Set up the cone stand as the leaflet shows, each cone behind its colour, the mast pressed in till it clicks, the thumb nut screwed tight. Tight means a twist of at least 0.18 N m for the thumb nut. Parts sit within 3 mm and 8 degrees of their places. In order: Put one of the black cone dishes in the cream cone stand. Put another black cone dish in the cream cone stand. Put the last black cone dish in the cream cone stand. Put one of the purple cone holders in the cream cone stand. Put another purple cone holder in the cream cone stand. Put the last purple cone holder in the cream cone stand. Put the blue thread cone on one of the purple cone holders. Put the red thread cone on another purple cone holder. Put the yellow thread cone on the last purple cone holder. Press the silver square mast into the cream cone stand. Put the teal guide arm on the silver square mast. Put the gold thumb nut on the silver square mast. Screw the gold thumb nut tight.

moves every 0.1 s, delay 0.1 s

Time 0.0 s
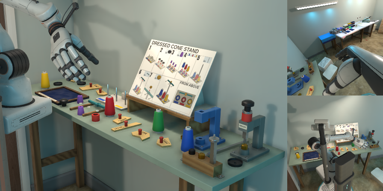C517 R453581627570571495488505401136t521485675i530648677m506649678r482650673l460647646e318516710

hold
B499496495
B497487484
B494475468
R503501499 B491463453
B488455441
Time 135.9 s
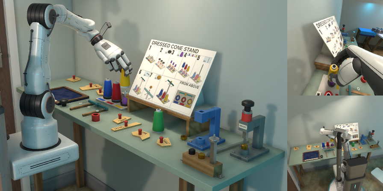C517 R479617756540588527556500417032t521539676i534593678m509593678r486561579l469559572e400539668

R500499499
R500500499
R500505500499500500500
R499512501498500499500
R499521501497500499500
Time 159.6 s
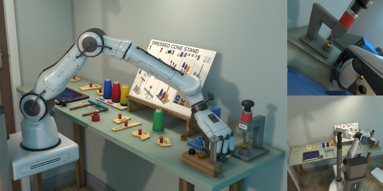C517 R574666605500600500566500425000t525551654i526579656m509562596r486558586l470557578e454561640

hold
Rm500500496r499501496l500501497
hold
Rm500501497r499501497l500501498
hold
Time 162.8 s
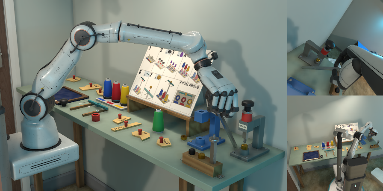C517 R575624606499600500566500425000t525551655i526579657m509564589r486561579l469560572e447555642

hold
hold
R498489500t501509496i501491495m500499501r500500501l501499501
R498477501t502514493i502486492
R496460502499498500500
R492450505498496502500t502515493i503485492m500500499r500501499
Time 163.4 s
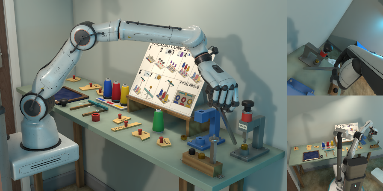C517 R575617607499600500566500425000t525551654i526579656m509563590r486560580l469559573e447555642

R489441507496493504500l500500499
R486438510495492505500
R482439514495491505500
R478441521494489505500
R472450531494488505500
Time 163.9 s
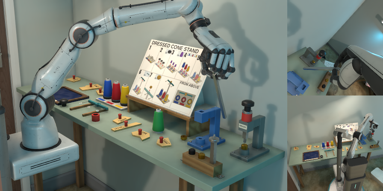C517 R566584613493599489577499437000t525551655i526579657m510564589r486561579l468559572e444552645

R467459541494487504500
R464470548495487503500
R463479552495487503500
R462487554495487503500
R461491555496487502500
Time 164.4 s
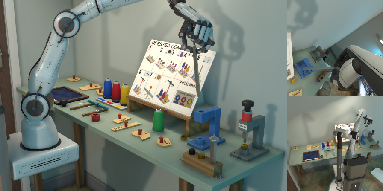C517 R550569634492597477589497455000t525551655i526579657m510564589r486561579l468559572e429544651

R461493555496487502500
R461494556496487502500
R463495555497487502500
R462495556497487502500
R462495555496488502500
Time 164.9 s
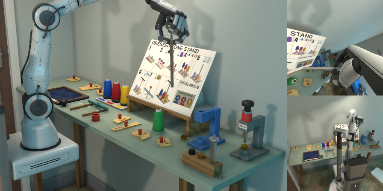C517 R530566663497594467597495478000t525551655i526579657m510564589r486561579l468559572e408538654

R462495556496487502500
R463495555497487503500
R463495555497487503500
R464497556496488502500
R465500557496488502500
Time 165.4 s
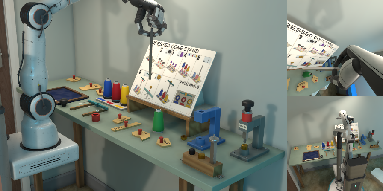C517 R508563695506591458600496504000t525551655i526579657m510564589r486561579l468559572e398537652

R467503560496487502500
R470504560496487502500
R473507560496487501500
R476510561497486500500
R479514561497486500500
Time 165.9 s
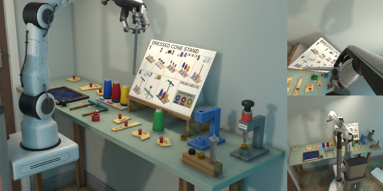C517 R494564724515587453596498526000t525551655i526579657m510564589r486561579l468559572e400537658

R481516562496486500500
R484518561496486499500
R485520562497486498500
R486520561497486498500
R487521559497486498500
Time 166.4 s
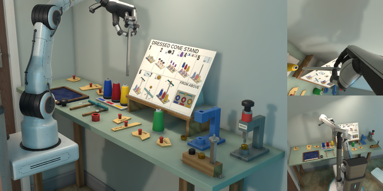C517 R485574761531581451585499552000t525551655i526579657m510564589r486561579l468559572e404542676

R489525552497488499500
R491529542498490499500
R495528524500494499500
R498523508501497500500
R501513500
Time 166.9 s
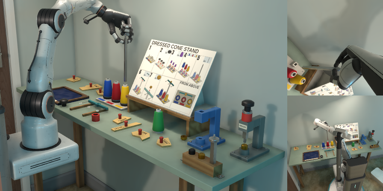C517 R481588779540578452577500564000t525551655i526579657m510564589r486561579l468559572e405546687

hold
hold
hold
R500500499
hold
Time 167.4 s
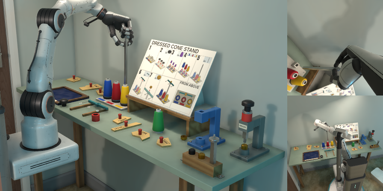C517 R481589779540579453577500564000t525551655i526579657m510564589r486561579l468559572e405546686

R498503499501500500500
R496508500502500499500
R495514500503500499500
R496517500503500499500
R497518499
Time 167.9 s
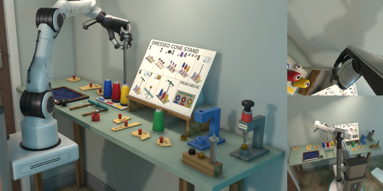C517 R480594780540580455577497564000t525551655i526579657m510564589r486561579l468559572e404545685

R498517499501500500500
R499512499
R500504499t501514494i503485491
hold
hold
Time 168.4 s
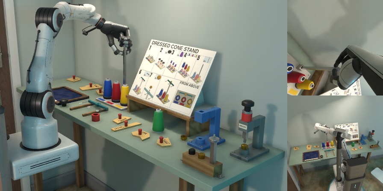C517 R479601780540580456577496564000t525551655i526579657m510564589r486561579l468559572e403545684

hold
hold
R500499497
hold
hold
R500498498
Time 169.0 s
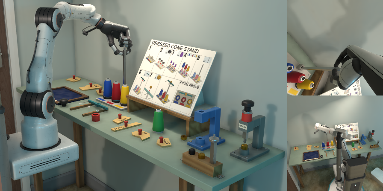C517 R479601780540580456577496564000t524551655i526579657m510564589r486561579l468559572e403544684

hold
hold
R500500501
R500501502
R500502502
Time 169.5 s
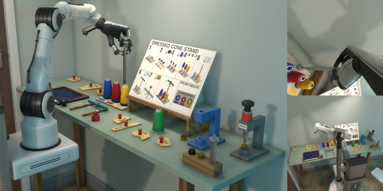C517 R479601780540580456577496564000t524551655i526579657m510564589r486561579l468559572e404545684

R500502499
R499503498
R499504498
R499505498
R500504498
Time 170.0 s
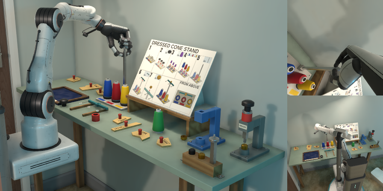C517 R479604781540580456577496564000t525551655i526579657m510564589r486561579l468559572e404545685

R500504498
R500504498
R499504498
R499504498
R499504498
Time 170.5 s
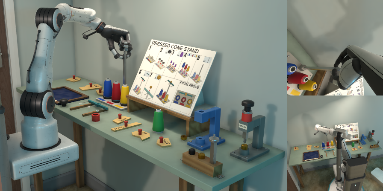C517 R479606780540580456577496564000t525551655i526579657m510564589r486561579l468559572e404545685

R500504498
R500504498
R500504499
R500504499
R500504499
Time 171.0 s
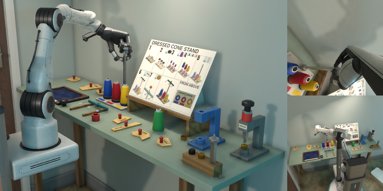C517 R479610780540580456577496564000t525551655i526579657m510564589r486561579l468559572e404545685

R500504498
R499503498
R499502498
hold
hold
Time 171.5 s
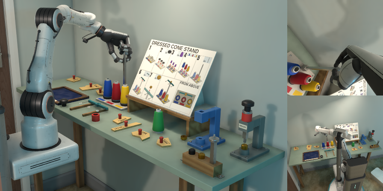C517 R479611780541580456577496564000t524551655i526579657m510564589r486561579l468559572e404545685

R500504499t502517492i504482489
R500507498t503525487i505475483m500500501
R500509498t504526486i506474482
R500511498
R500512497m500501499
Rt505528485i506475483
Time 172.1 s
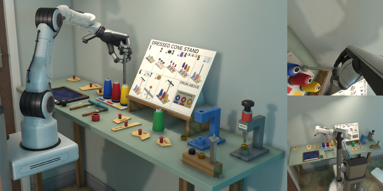C517 R479612780541580457577495564000t524551654i526579656m509564590r486561579l468559572e404545685

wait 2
R500506498
R500502498
R500498498
R500495498
R501495499
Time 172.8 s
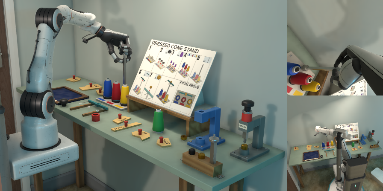C517 R479611780540580456577496564000t524551655i526578657m509564589r486561579l468559572e404545685

hold
hold
R500498498
hold
hold
hold
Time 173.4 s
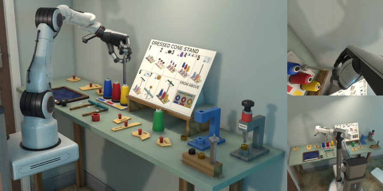C517 R479611780541580456577496564000t524551655i526579657m509564589r486561579l468559572e403545684

R500499499500500500500
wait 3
Rt503520490i504481489
R501497499t501506497i501494497
R501495499t500499500i500501500
R501495499t500499500i500502500
Rt500499500i500502500
Rt500499499i500503500
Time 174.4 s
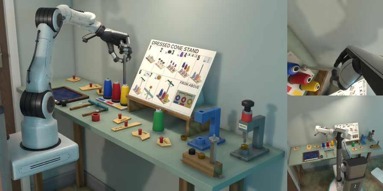C517 R479610780541580456577496564002t524548656i526580657m509564589r486561579l468559572e404545684

Rt500495500i499507500m500499503r500499502l500499502
Rt500492499i499509500m500498509r500496505l501498505
Rm500497510r500497509
Rt500499499m499498510r500499506l501498507
Rt500503500m499500504r500499504l501500505
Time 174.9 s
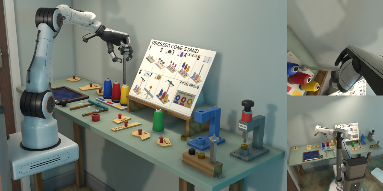C517 R479610780541580456577496564013t524541655i525589657m510561597r486558586l469557577e404545684

Rt500503500m499500505r500500503l500500504
Rm500501506r500500503l500500502
Rm500501507r500500503l500500502
Rm500501508r500500503l501500502
Rm499502508r500500503
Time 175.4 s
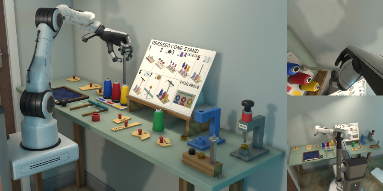C517 R479610781541580456577496564010t525544655i525590657m509561603r486557591l469556583e403545685

R502500497l501499501
Rm500502506
R502499497m500501503
R500495497
R500489497
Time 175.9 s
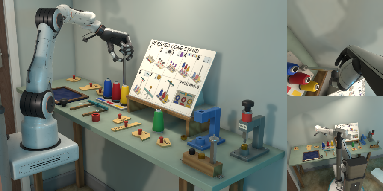C517 R479609780541580456577496564011t525544655i525590657m509563610r486557594l470556584e404545685

R500476498
R497465496501500501500t500497500i499502499m500500499
R486460487504498503500m500500498
R475466477506496505500m500499497
R468488467506496507500m500499497
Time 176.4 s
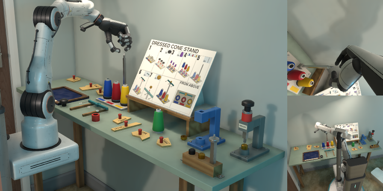C517 R475595777539583460576496565015t524541655i524592656m509563609r486557594l470556584e402543680

R466512464505496507500m500499497
R471528468504496505500
R479530475502497503500
R487524484
R492516490500500502500
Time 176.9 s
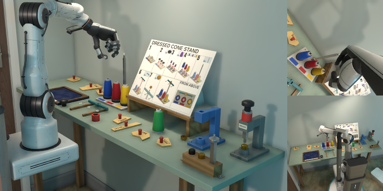C517 R461604762535588469571497571015t524541655i524592656m509562606r486557594l470556584e396537656

R494513491500500502500
R494517489500499502500
R490526485502499503500
R486537481504500504500
R486546478507501507500
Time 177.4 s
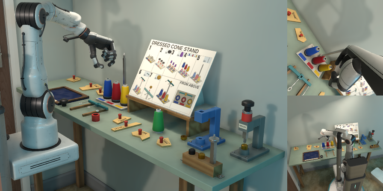C517 R456615756532590471570498571015t524541655i524592656m509562606r486557594l470556584e394537650

R488551478510502511500
R492554481515504515500
R496553485518505517500
R499549489516505515500
R500542493512505511500
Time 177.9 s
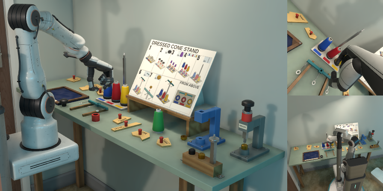C517 R449647748506600494575499566015t524541655i524592656m509562606r486557594l470556584e390537639

R500531497506503506500
R500521499503501502500
R500511499
R500503499500500500500
hold
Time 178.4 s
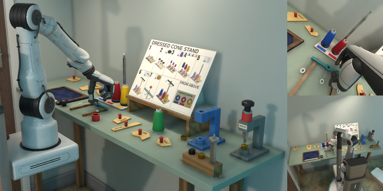C517 R449657748500600500577500564015t524541655i524592656m509562606r486557594l470556584e391537643

hold
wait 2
R501500500
hold
R501500500
hold
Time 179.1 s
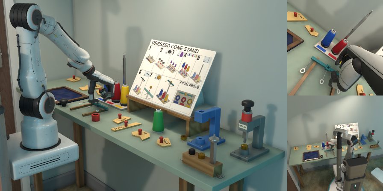C517 R449657748500600500577500564015t524541655i524592656m509562606r486557594l470556584e392537644

hold
R500500499
R500506499
R501513498
R501516498
R500514499
